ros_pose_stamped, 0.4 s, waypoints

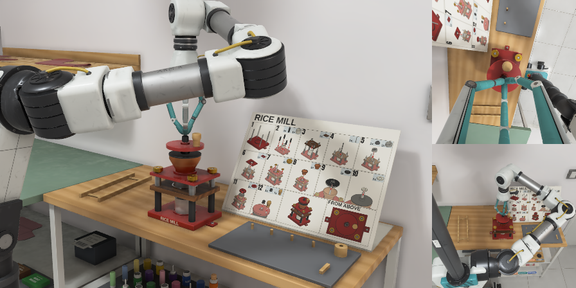R 424 -234 240, 0 -1 -100, -91 41 0, 0, tips 0 -4 200, 6 4 200, -5 4 200. Base. Camera -531 -906 471, 83 50 -22, 52 -85 2
pose: {position: {x: 0.4241, y: -0.2341, z: 0.2403}, orientation: {x: 0.543, y: -0.840, z: 0.003, w: 0.001}}
gripper: {position: 0.0000}
thumb: {thumb_x: 0.0000, thumb_y: -0.0040, thumb_z: 0.1998}
index: {index_x: 0.0058, index_y: 0.0035, index_z: 0.1995}
middle: {middle_x: -0.0047, middle_y: 0.0038, middle_z: 0.1997}
base: {forward: 0.0000, left: 0.0000, turn_left: 0.000}

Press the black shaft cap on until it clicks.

pose: {position: {x: 0.4247, y: -0.2335, z: 0.2298}, orientation: {x: 0.545, y: -0.838, z: 0.004, w: 0.000}}
thumb: {thumb_x: 0.0000, thumb_y: 0.0020, thumb_z: 0.1978}
index: {index_x: -0.0011, index_y: -0.0004, index_z: 0.1971}
middle: {middle_x: 0.0017, middle_y: -0.0012, middle_z: 0.1966}
